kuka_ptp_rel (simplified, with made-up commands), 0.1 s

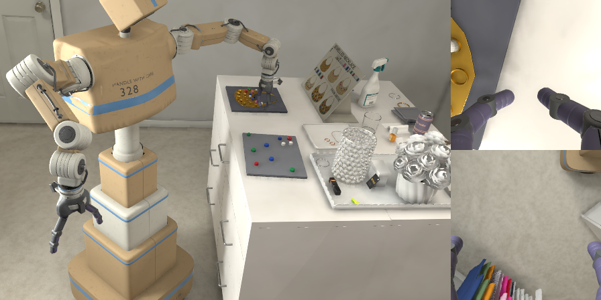R joints -47 138 11 79 -48 38 30, 405 -524 177, 0 0 -100, 0 100 0, 126, tips 0 -74 146, 0 74 147. L joints 78 88 -94 69 -74 5 -132, 231 668 58, 0 0 -100, 91 -41 0, 24, tips 0 20 146, 0 -20 146. Torso joints 622. Base. Camera 1188 -994 1071, -47 68 -56, 78 62 9

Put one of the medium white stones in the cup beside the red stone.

R: PTP_REL {A1 0.05, A2 -0.03, A3 -0.01, A4 0.06, A5 -0.01, A6 -0.03, A7 0.00}
L: PTP_REL {A1 0.29, A2 -2.81, A3 0.60, A4 -0.09, A5 -0.72, A6 -0.78, A7 -0.04}
L: GRIP(23.8)
